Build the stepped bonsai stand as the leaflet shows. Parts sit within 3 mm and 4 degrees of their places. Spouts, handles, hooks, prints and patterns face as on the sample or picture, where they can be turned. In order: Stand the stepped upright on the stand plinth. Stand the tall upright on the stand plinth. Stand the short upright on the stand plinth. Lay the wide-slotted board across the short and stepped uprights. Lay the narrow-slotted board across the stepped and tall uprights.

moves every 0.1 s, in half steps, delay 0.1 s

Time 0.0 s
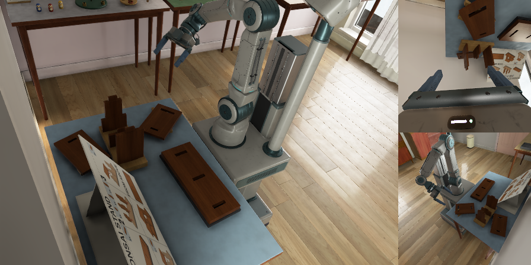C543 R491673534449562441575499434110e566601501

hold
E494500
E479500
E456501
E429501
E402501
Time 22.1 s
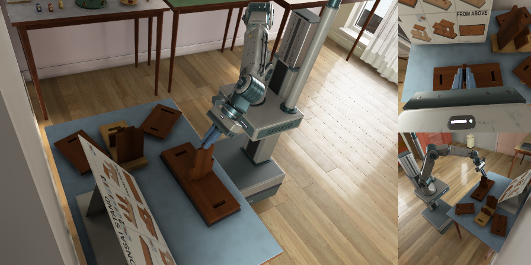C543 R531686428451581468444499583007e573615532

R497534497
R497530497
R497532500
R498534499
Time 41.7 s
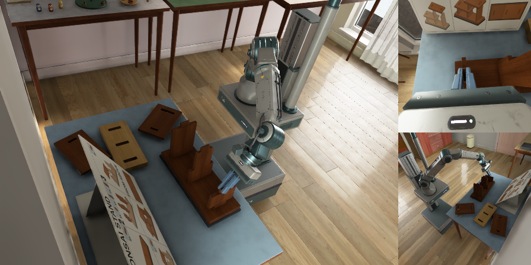C543 R548707401451581468444499583007e579634505

R497540497
R496536499
R496536499
R496538499
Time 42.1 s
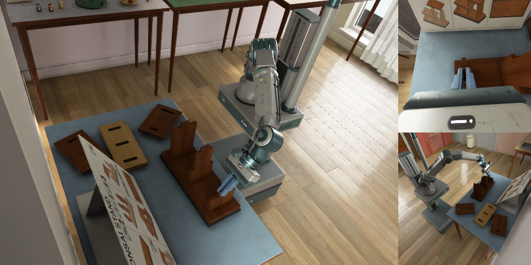C543 R548710401451580467444499583007e579635504

R496540499
R496538499
R496530499
R497522500
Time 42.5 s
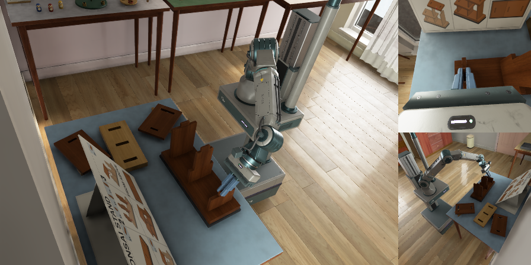C543 R548710401450580467444499583007e579635504

R497512500
R499504502
R499502502
hold
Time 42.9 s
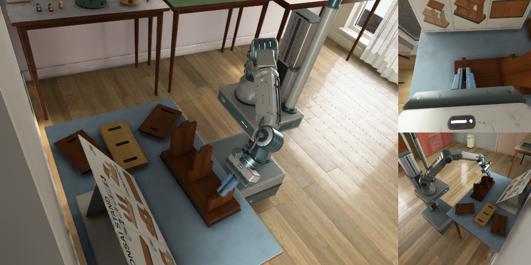C543 R548710401450580467444499583007e579635505

hold
R499502502501500498540
R499502502501500498540
R499502502501500498540
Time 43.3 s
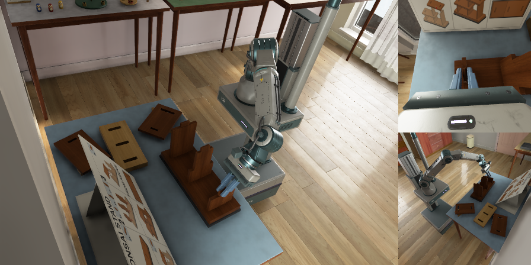C543 R548710401450580467444499583028e579635505

R500500500501500498537
hold
hold
hold
R503496503
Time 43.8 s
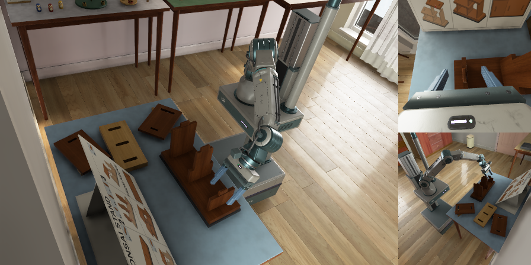C543 R548710401451581468444499583080e578635505

R506490505
R514476508
R518458512
R520432513
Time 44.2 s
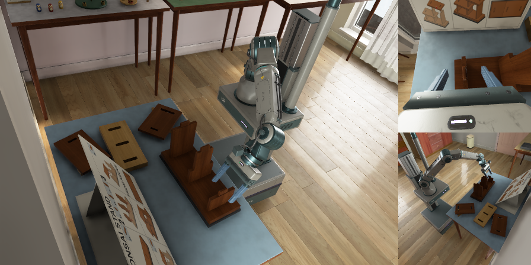C543 R549707402451581468444499583080e579634506

R517410517
R508394525502498504500
R496392537504498511500
R480406566508496519500
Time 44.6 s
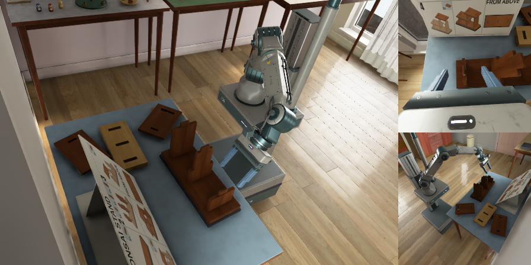C543 R552689406450580468443497582080e581627511

R469430593512496530500
R460458620520494539500
R457480630528494545500
R455504639536496547500
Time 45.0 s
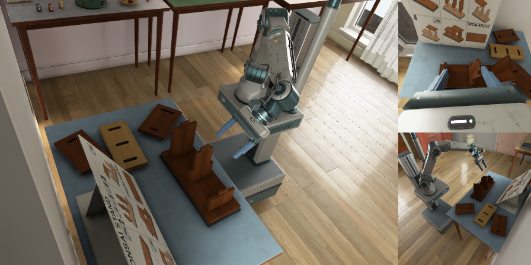C543 R546676425435571473442477578080e586616526

R455520639542500549500
R455536639549504547500
R456546634553508543500
R457556630555510537500
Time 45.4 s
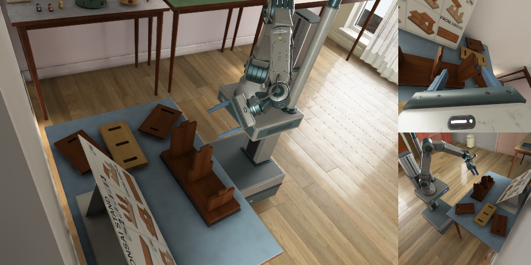C543 R537680453415551491456438565080e591609537

R458564625556512532500e488512477
R459572621556514527500
R457578617555518521500
R457584611550518517500
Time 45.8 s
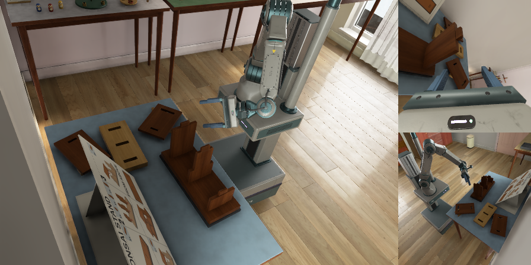C543 R529693478406532513475411538080e589611534

R459588603546516514500
R460584591538514507500
R464574576530514504500
R475554554520510503500
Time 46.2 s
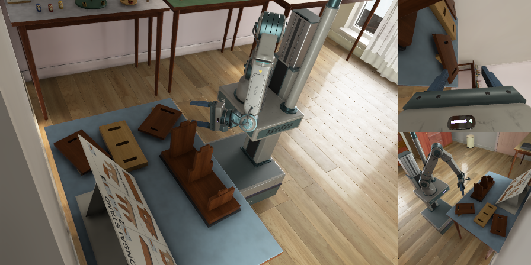C543 R521709498406517530486402512080e583619522

R484534533512506502500
R493516515
hold
R500502500500500500500
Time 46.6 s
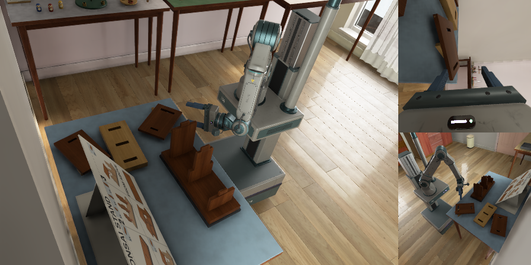C543 R518715504407514535487401505080e580624515

hold
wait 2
R497502500
R493508502501500498500
R485518506504500498500
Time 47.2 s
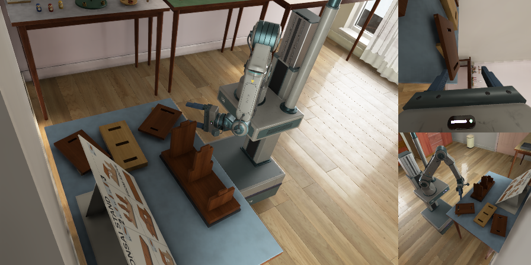C543 R518716504407514535487401505080e579625515

R480524509
R476526511504500498500
R473524512
R470516512501498498500
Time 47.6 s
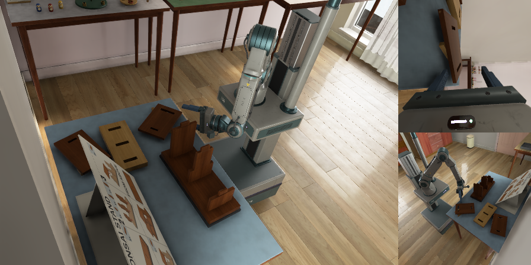C543 R514720506408514536486401502080e577627513

R469510513501498498500
R469502513
R470500512
R471500510
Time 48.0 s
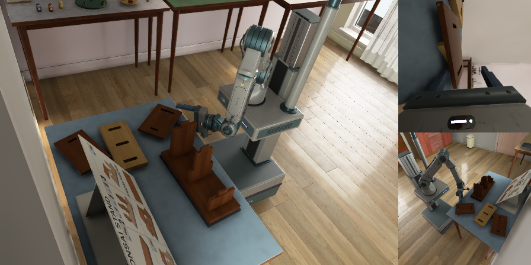C543 R508722508407515535485401502080e573629513

R476500511
R482500506
R489500504
hold
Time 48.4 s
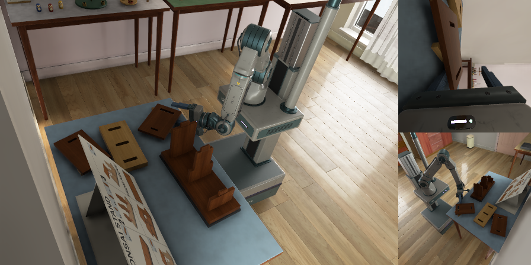C543 R503722510407515535485401502080e571629514

hold
hold
R500500500500500500460
R500500500500500500460
R500500500500500500460
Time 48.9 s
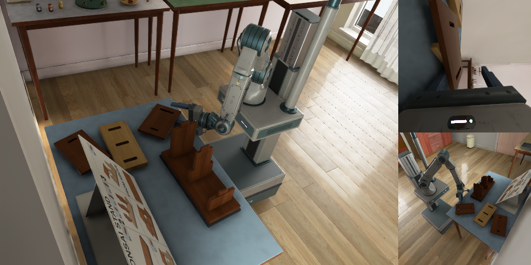C543 R503722510407515535485401502074e571629514

R500500500500500500460
R500500500500500500466
hold
hold
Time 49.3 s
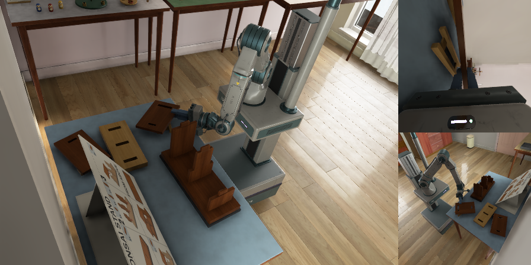C543 R503722510408515535484401502011e571629514

R500492500500500503500
R500484500502500507500
R500468500502500510500
R500454500504500514500
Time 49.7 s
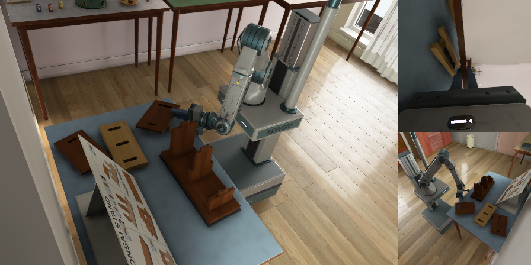C543 R503721510407514535486401501011e571629514

R500430503504500514500
R502412501503500512500
R504392495501500508500
R510386485501496506500
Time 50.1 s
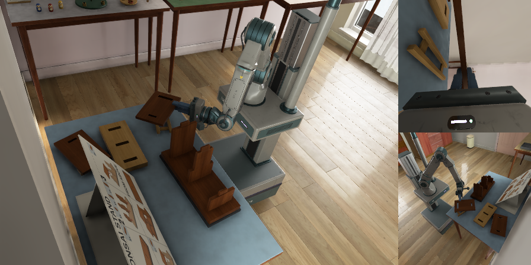C543 R503709510407506535493400498011e575623519

R519386464499490502500
R529396441497482500500
R539410419498474499500
R546424404498468496500
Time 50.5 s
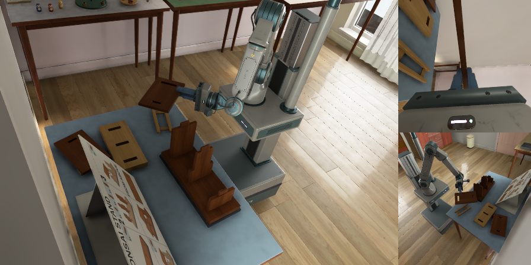C543 R506687503404505529494400498011e583612534

R553436389497464495500
R555446383497460495500
R559462378498458496500
R560472377499456494500
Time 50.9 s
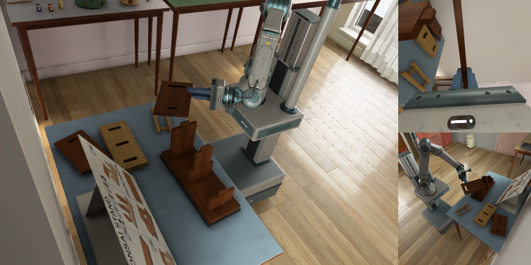C543 R516674482401510505490401498011e590607542

R563486374498454493500
R564496372498454493500
R566510373501456493500
R565520378501458493500
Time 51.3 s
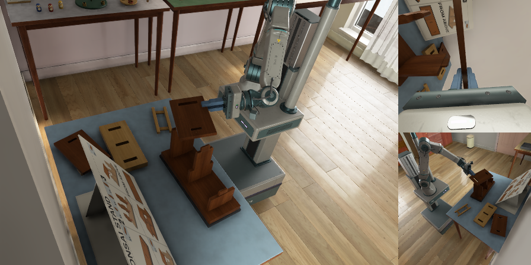C543 R528670457404515475486401495011e592607542

R558528390499464494500
R550530406499470494500
R537526432500480497500
R523518459500488500500
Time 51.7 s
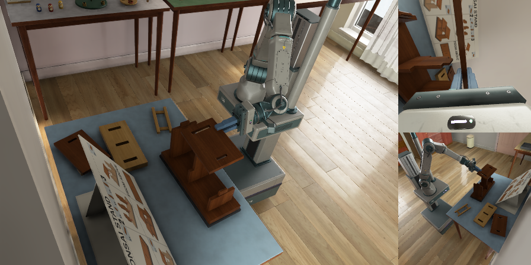C543 R540675435414520452483402490011e592610534

R508512483500494500500
R502504494
hold
R499498502497500500500
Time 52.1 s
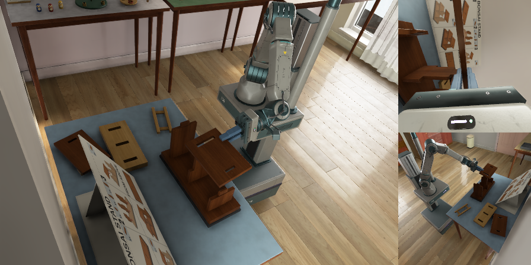C543 R543678429418521447483402488011e591612531

hold
hold
hold
hold
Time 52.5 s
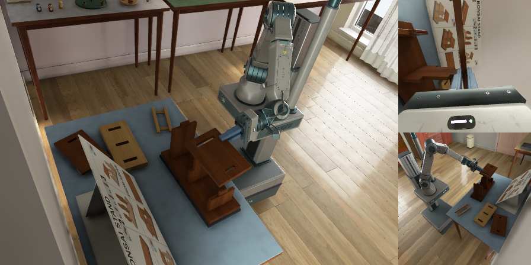C543 R543678429418521447483402488011e591612531

R500502503500500500500
R500504503
R501510506503502500500
R501516506
R500520503502500501500
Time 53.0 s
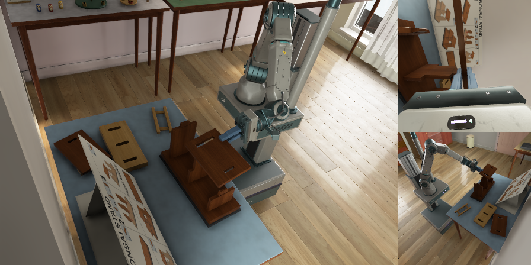C543 R543679430417522448482402487011e591612531

R499524502
R499524502
R500522503
R502516501
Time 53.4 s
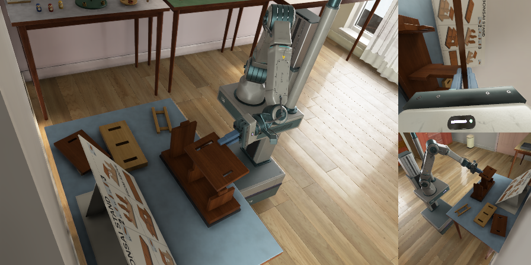C543 R543684430417522448483402486011e591613529

R503512503
R503508503
R505510504499500502500
R506512505496502505500
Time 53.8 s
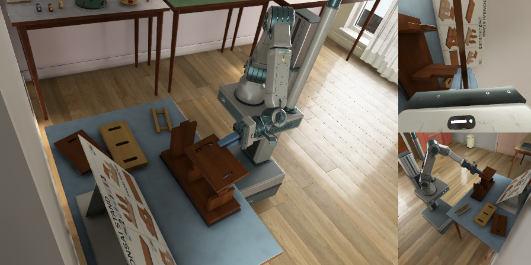C543 R543686430417520448484402487011e591614527

R507514503494502508500
R507516503491500508500
R506516502491500511500
R503518503491500511500
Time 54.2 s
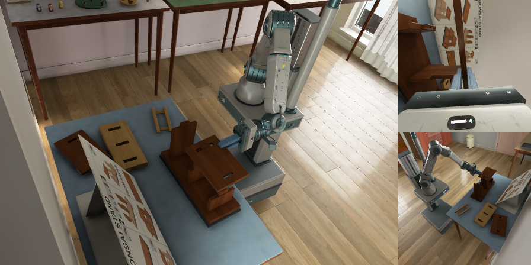C543 R544688431416510447492401492011e591616523

R503520500492500509500
R502522501493500505500
R502520501
R500516500500500497500
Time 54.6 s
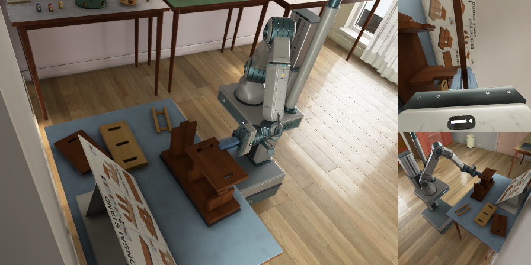C543 R544690431415500447501400498011e591620518

R500516500501500496500
hold
hold
hold
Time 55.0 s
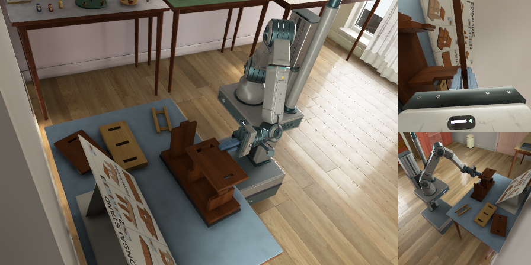C543 R544690431415498447503400499011e592621516

R500510500
R500504500
R499494502
R499480502503500493500
R499466502505500491500
R497456500503500493500
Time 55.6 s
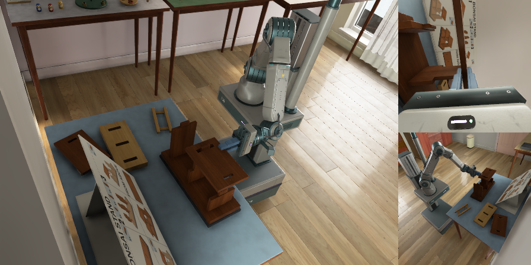C543 R544690431415502447499400496011e591620519

R497450500503500493500
R496454499506500489500
R498466499510500485500
R498472499510500485500
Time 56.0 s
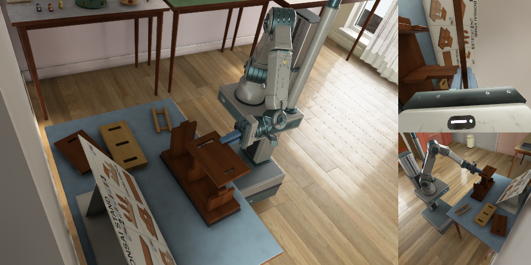C543 R544682430416512447491401492011e592614527

R498480499506500489500
R498486499502500494500
hold
hold
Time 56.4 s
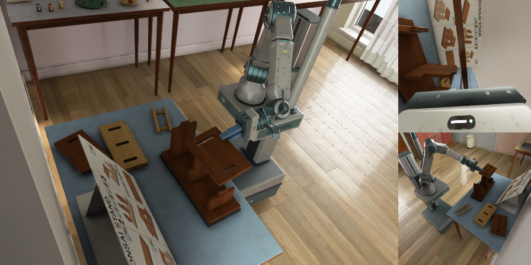C543 R543678430417522448483402486011e592611532

hold
R499498502
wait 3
R500500500
R498504499500498500500
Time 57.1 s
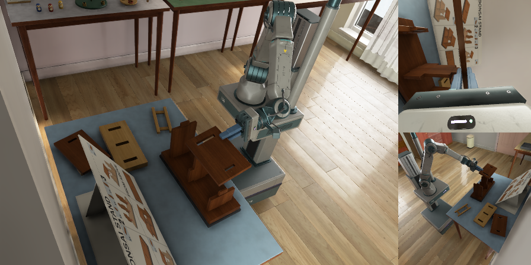C543 R543677430417522448483403486011e592611532

R498512496500496500500
R497520497
R500526497
R500526500
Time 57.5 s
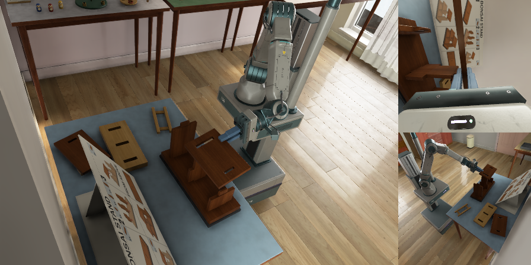C543 R543680430418523447483403485011e591612531

R500526500
R500522500
R502518501
R505514504
